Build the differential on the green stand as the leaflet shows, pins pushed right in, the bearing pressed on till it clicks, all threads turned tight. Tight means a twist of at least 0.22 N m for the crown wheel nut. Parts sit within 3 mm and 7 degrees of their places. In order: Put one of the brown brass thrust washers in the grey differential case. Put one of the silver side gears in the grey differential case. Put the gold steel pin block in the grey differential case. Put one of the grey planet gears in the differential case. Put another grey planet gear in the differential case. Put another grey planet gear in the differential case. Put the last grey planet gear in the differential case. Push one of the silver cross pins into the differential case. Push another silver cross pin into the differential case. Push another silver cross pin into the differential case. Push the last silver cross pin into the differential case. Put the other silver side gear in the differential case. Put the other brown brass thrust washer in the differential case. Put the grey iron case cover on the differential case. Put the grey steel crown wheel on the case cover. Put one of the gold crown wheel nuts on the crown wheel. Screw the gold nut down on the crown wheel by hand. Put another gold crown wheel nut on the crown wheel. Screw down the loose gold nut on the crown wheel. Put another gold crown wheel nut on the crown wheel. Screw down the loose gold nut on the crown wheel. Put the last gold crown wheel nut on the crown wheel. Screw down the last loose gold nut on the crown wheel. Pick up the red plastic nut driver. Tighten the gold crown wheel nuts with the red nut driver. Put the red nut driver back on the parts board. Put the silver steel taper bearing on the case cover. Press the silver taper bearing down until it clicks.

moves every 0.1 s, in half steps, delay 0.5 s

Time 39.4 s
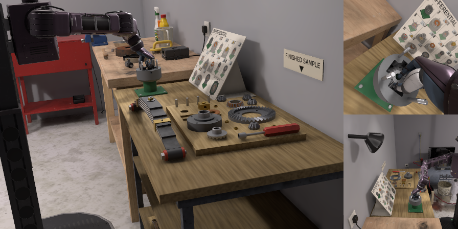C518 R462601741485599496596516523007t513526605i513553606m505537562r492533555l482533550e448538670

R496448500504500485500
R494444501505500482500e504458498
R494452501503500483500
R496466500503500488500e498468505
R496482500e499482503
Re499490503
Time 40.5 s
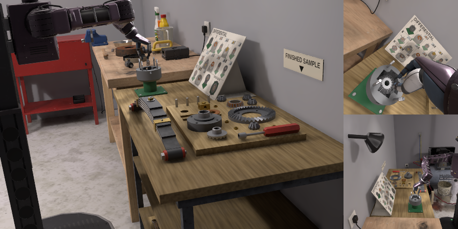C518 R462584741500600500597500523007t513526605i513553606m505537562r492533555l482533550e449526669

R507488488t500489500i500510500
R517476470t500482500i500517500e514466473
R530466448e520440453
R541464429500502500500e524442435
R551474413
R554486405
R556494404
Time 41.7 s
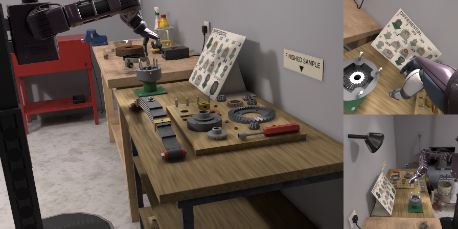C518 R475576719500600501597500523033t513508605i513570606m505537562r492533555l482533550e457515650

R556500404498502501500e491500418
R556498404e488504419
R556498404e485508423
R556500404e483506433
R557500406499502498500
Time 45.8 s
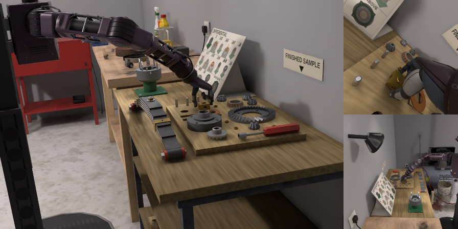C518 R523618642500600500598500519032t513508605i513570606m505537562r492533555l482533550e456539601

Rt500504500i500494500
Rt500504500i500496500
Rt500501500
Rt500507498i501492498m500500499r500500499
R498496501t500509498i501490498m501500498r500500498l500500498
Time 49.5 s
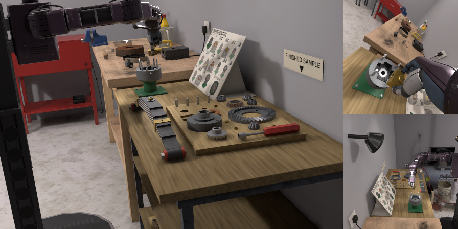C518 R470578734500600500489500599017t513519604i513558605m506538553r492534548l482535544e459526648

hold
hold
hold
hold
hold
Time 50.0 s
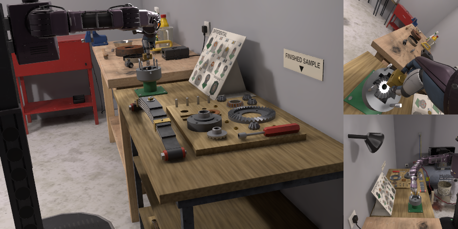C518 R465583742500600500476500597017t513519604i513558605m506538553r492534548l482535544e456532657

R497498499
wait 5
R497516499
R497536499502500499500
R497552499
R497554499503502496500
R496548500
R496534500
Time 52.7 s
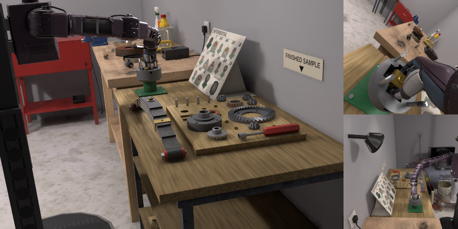C518 R465599742501600502477498597031t513510604i513569605m506536559r492534552l482533547e454541657

Rl501500502
R498498501
R498488501
R497476499l500500501
R497466499
R498462501
R498454501
R498446501
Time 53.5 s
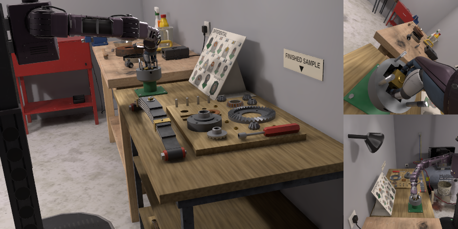C518 R465599742501600502477498597030t513510604i513569605m506536562r492534555l483533550e454541657

R498450501
R496462502
R496478500
hold
hold
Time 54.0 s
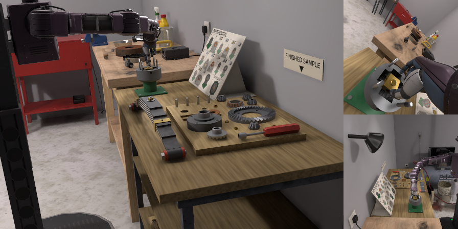C518 R465588742501600502477498597030t513510604i513569605m506536562r492534555l482533550e456535655

R498500501
hold
hold
hold
hold
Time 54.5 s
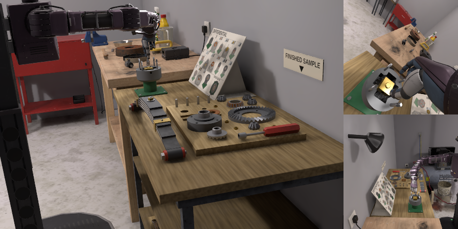C518 R465583742501600502477498597030t513510604i513569605m506536562r492534555l482533550e456532655

Rt500499500
Rt499495501i499506501
Rt499488501i499513500
Rt500483499i500517498
Rt500484498i500514498
hold
Rt500495499
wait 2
R504484494500504500500t501508501i500490499e504486494
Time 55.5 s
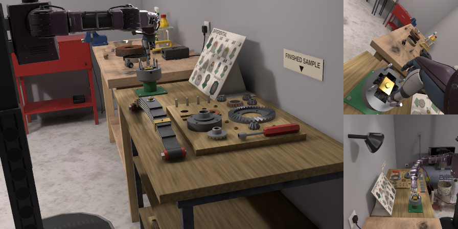C518 R465583742501600502477498597054t512494604i513585604m506536562r492534555l482533550e456532655

R513468485500510500500t500512497i500483491e508472480
R526462467500522500500t500512495i500484489e512462461
R541466451501534502500t500512488i500491488e515462444
R557478433501544502500e516464432
R566490424500552500500
R568498421498554501500t500501499i500499499
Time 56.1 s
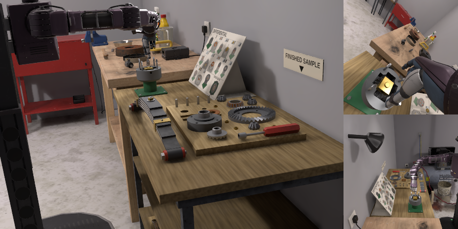C518 R467580741501600502480498598049t513496604i512578603m506536562r492534555l482533550e457530653

R567502423498554501500t500504500i501495499m500500499r500500499l500500499
R558516432498548501500t500502498i500499500m499500500r499500500l500500499
R546530447500538500500t500501498i500501501l501500500e501494471
R528536466500524500500m500500501r500500501l500500501
R516530481500514500500
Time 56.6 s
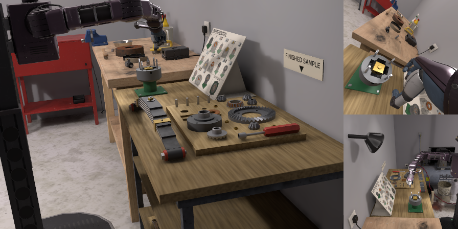C518 R481576724501600502519498598032t513508593i513569591m506536562r492534555l482533550e460521637

R505518493
hold
R496500502
hold
hold
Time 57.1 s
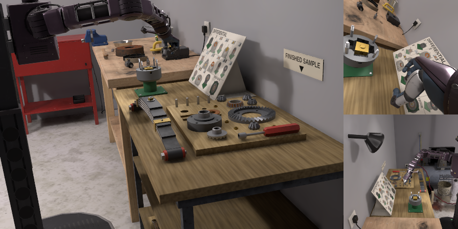C518 R492582711501600501547498588031t513510591i513569592m505536562r492534556l482533550e461520629

B501494503
B502483509
B503469515
B505458521
B506450525
B507445528
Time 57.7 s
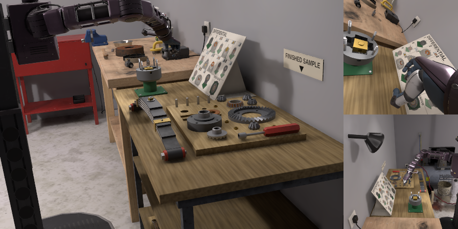C518 R493583711501600501547499588031t513510591i513569592m505536563r492534556l482533551e461521629

B508442529
B508443529
B507447527
B506453524
B505462519
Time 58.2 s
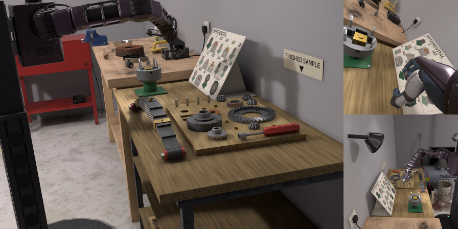C518 R500583703501600501541498591031t513510591i513569592m505536563r492534556l482533551e474521619

B503473514
B501486507
hold
hold
hold
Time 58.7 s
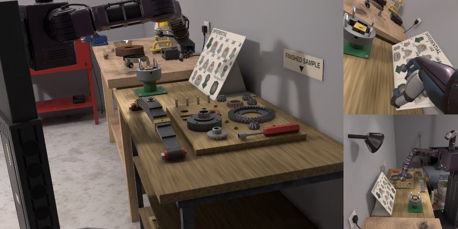C518 R509583694500600502532498595031t513510591i513569592m505536563r492534556l482533551e491521608

hold
hold
hold
hold
hold
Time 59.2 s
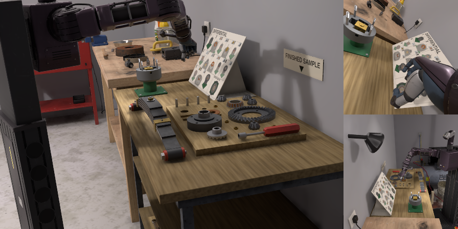C518 R509583693501600501531499595031t513510591i513569592m505536563r492534556l482533551e493520607

hold
hold
R505484493500504500500
R517470485500512500500
R534462470500522500500
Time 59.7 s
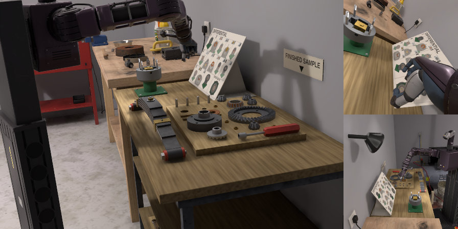C518 R510583693500600501531498595031t513510591i513569592m505536563r492534556l482533551e493521606

R553466457497534499500
R569478445498544501500
R581490437498552501500e501488471
R585502432498556501500e499488476
R582510434499556498500
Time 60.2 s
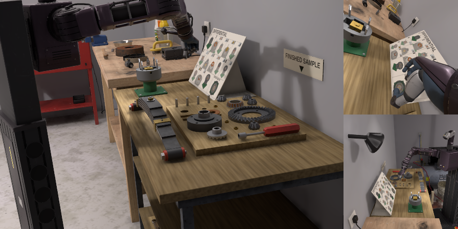C518 R514578690500600501539499592031t513510591i513569592m505536563r492534556l482533551e494518603

R567538446499546498500
R550572461500534500500
R529596477500522500500
R514606489499512498500
R505606493499506498500e500558522
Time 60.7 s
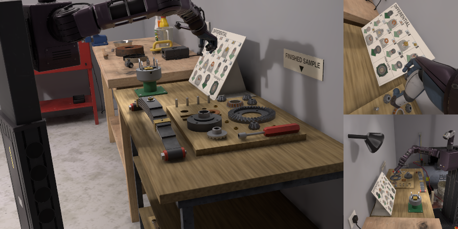C518 R534577673500600500575500566031t513510591i513569592m505536563r492534556l482533551e494515597

R502594495e497552521
R501572497500502500500
R499548498500502500500
R499524498
hold
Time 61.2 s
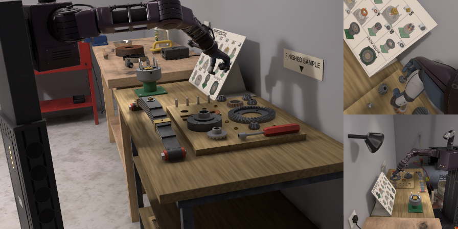C518 R543600667500600500586500551031t513510591i513569592m505536563r492534556l482533551e495529600

hold
hold
hold
hold
R497496504
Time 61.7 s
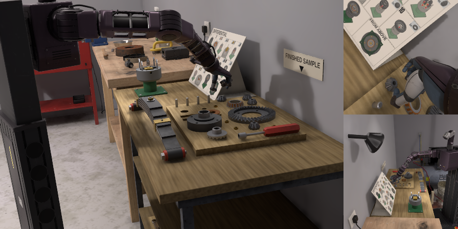C518 R543612666500600500587500550031t513510591i513569592m505536563r492534556l482533551e494536602

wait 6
R497508499500510500500
R497516499500520500500
R497524499499528498500
R496526497499530498500
R496526497499524498500
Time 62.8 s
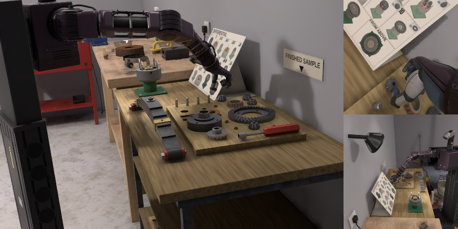C518 R543611667500600500587500550031t513510591i513569592m505536563r492534556l482533551e494536603

R497526499500514500500
R498524501
R498524501500502500500
R498520501
R497518499
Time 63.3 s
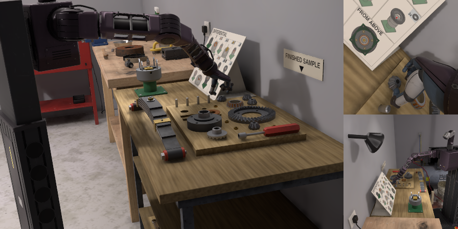C518 R543617666500600500595500530031t513510591i513569592m505536563r492534556l482533551e493540607

R496514500
R496512500500500500500t500503500i500496500
Rt500504499
hold
Rt501505500i501495500
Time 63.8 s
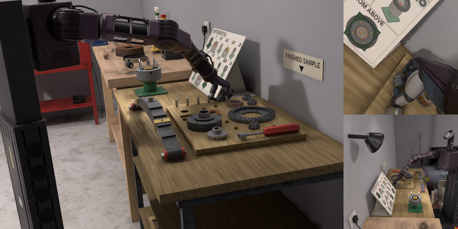C518 R544622666500600500596500528031t513510591i513569592m506536561r492534556l482533551e492544609

Rt500501500i501495500
Rt500499500i501495500
Ri501495500
Ri500495500
Rt500502500i500498499l500500499
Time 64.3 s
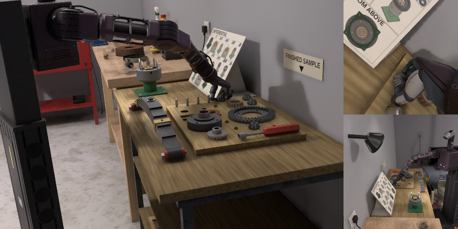C518 R544623666501600500596499527025t513513590i513565592m506537560r492534556l482533551e491545609

Rt500506499i500495497m500500501r500500498l500500498
Rt501510498i502491495m500500498l501500498
Ri502492497r500500497l501500498
Rt500507498m500500498l501500498
Rt500507499i501490497m500500498r500500498
Rt500508498m500500498r500500498l500500498
Ri501489496m500500498r500500498l500500498
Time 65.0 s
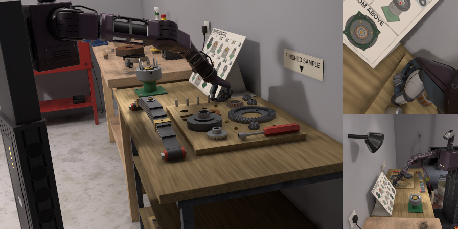C518 R544623666501600500596499527021t513514591i514559591m506537559r492534555l482533549e491545609

hold
Rt501508498m500500498r500500498l500500498
hold
hold
Rm500501499r500501498l500501499
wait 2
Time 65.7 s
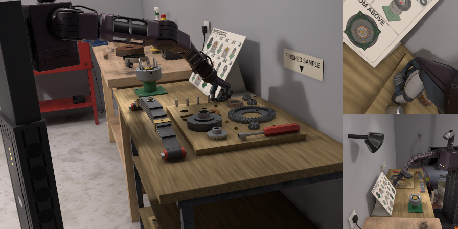C518 R543623666500600500596500528021t513515591i514560591m506537555r492534551l482533545e491545609

R498502496500496500500
R503498492500490500500r499501499l500501499e505490491
R509498482500478500500
R512498474500468500500
R510498471501464502500
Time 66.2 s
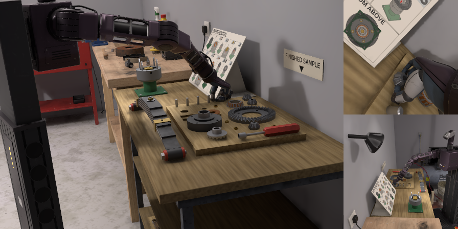C518 R544623666500600500596500527021t513515591i514560591m506538553r492535548l482534544e491545609

R509500473506468504500
R506500484516480510500
R502500495523492516500
R499498498528498517500
R499498498528500517500
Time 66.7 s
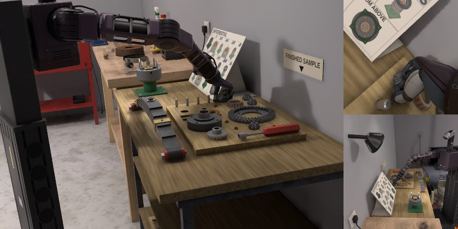C518 R546623662500600500589500547021t514516591i514560591m506538553r491535547l482535543e493543603

R499500498529500519500
R498500501528500517500
R496498500522500514500
R496498500515500508500
R495496503497500499500
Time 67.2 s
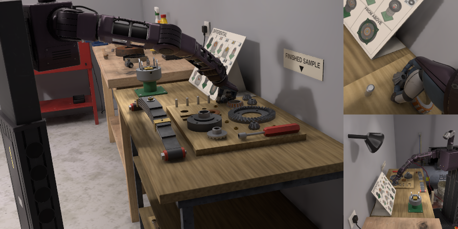C518 R547623660487597520584500554021t514516591i514560591m506538553r491535547l482535543e493548596

R492492506481500489500
R490488507473500484500t499506497i502491497r500501499
R492488506472500483500t498505498i501492498e515436526
R493490503472500483500i501491497e511448532
R495490503472500483500t499506498i502489496e505464529
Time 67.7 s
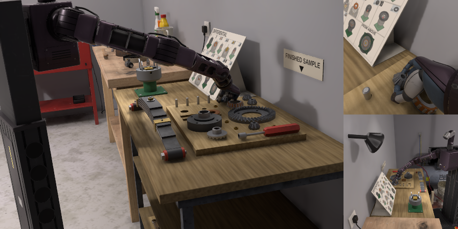C518 R547622660479592534584499554021t514516591i514560591m506538553r491535547l482535543e491555593

R495492504471500481500t500505498i502490496e500480522
R495492504471500481500t500506498i502489496e499492521
R494494505471500481500
R495494504471500481500
R495496504471500481500e494508525
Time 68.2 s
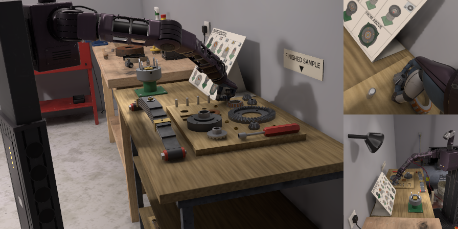C518 R546620661493599510584500554020t513517591i514560592m506538553r491536547l482535543e494542599

R495496504472500483500
R495498503472500483500
R496498502471500481500
R495498504473500480500
R495498504471500481500e486518536
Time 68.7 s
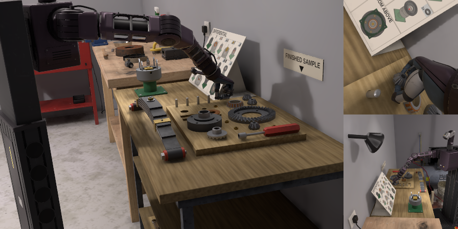C518 R546619661509599486584500554020t513517591i514560592m506538553r491536547l482535543e493540604

R495498503471500481500
R496498502471500481500
R496498502471500481500
R497498504472500483500e478528537
R496500502472500483500e475538532
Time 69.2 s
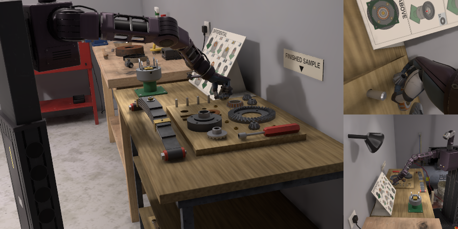C518 R546619661526588460584500554020t513517591i514560592m506538553r491536547l482535543e490543614

R496500502472500483500
R495498503474500483500
R495498503479500484500
R496498502487500491500
hold
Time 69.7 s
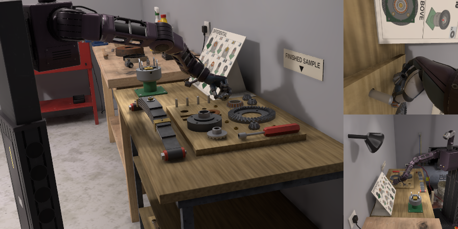C518 R547618661539570440584500554020t513517591i514560592m506538553r491536547l482535543e485549623

hold
R497498499
hold
hold
hold
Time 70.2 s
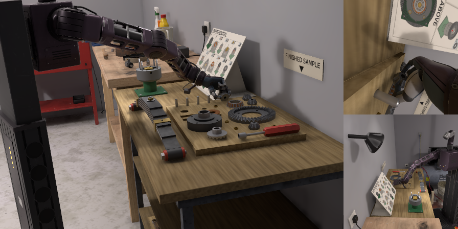C518 R547618661545556430584500554020t513517591i514560592m506538553r491536547l482535543e480554629

hold
R495502503t499505498i501491497
R493506508t499504498i501492497
R492506511t499503498i501493497
R490504511
R490506511t500502499i501494498
R490506511t500501499i501495498
Rt500501500i500498500
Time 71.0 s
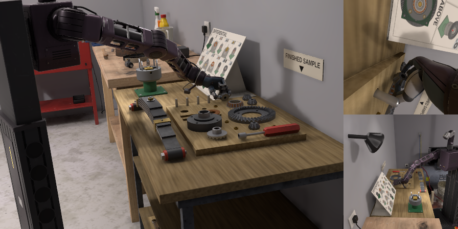C518 R546619661545556430584500554020t513517591i514560592m506538553r491536547l482535543e479555630

Rt500499500i500502500
Rt499496500i499504500
Rt499494500i499506500
Rt500492501i499509500m500500502r500499504l500500502
Rt500496500i499506499m500499506r500499503l500499503
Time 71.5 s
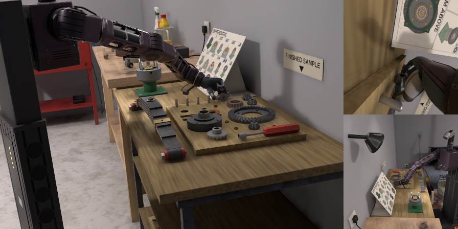C518 R544620663545556430584500554019t513517590i514560592m506538553r491536547l482535543e477557632

Rt501498500m500500505r500498506l501498505
Rm500500505r500500503l500499503
Rm500499506r500501503
Rm499500503r500500502l500500501
Rm499500503r500500502l500500501
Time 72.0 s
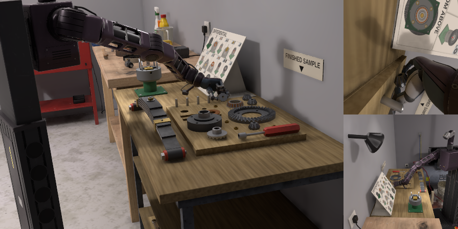C518 R544620663545556430584500554030t512510591i513567592m506538554r491536548l482535544e477557632

Rm500500502
Rm500499501r500500501l500500501
Rr500499501l501500501
hold
R495494504l501500501
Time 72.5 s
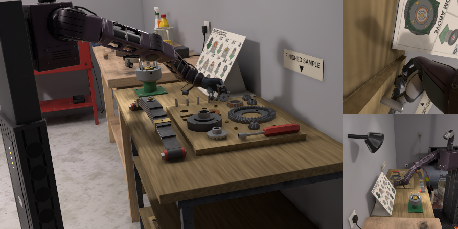C518 R545620663545556430584500554031t513510591i513569591m505537561r492535553l482533548e477557632

R490480511
R486464518
R484456521
R484450517500498500500
R488440503500496504500
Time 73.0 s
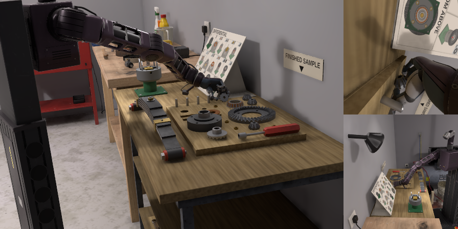C518 R545620663545556430584500554031t513510591i513569591m505536562r492534555l482533549e477557632

R495430480501492511500
R501420455501484520500
R502426430500476527500
R503454410499470536500
R503480396500466542500
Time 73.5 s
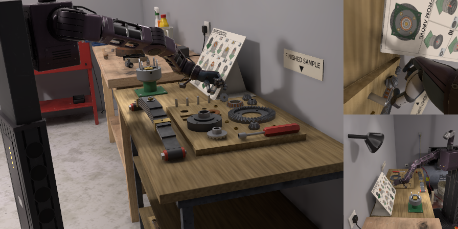C518 R542612667545556431584500555031t513510591i513569591m505536562r492534555l482533549e480551632

R505492391499464545500
R504496389501464544500
R505498391502464546500
R505498391500464547500e482478398
R506496393501464544500e479482415
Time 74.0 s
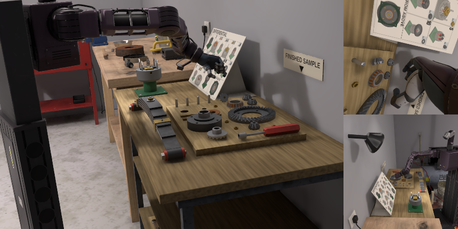C518 R542595652544566440569518570031t513510591i513569591m505536562r492534555l482533550e495530599

R506496393501462544500
R506496393501462544500
R506498397500464542500
R506498411500468538500
R503498428500472533500
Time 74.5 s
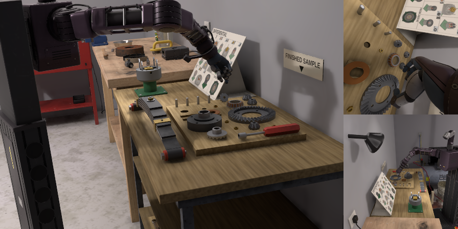C518 R544595625532582452532538587031t513510591i513569591m505536562r492534555l482533550e492524570

R500498449501480524500
R499498470500486513500
R498498487
hold
R496498502500500500500
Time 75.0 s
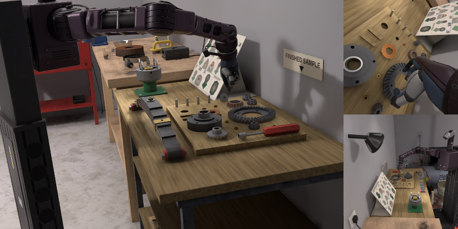C518 R545595599514591461490541591031t513510591i513569591m505536562r492534555l482533550e490528563

hold
hold
R497500499 B501501503
B503504513
B506509530
B509515547
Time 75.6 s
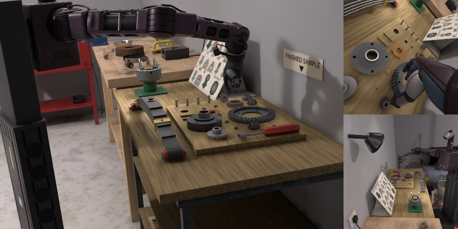C518 R545595593509592462479539590031t513510591i513569591m505536562r492534555l482533550e490529564

B512519561
B514521568
B515522570
B513521566
B511518557
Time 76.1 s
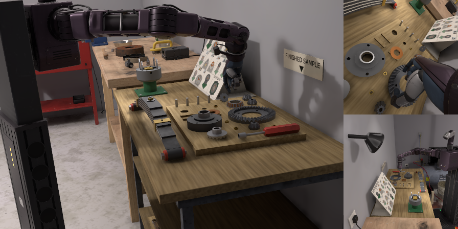C518 R546595604511592463474538589031t513510591i513569591m505536562r492534555l482533550e494529576

B509514545
B506508526
hold
hold
hold
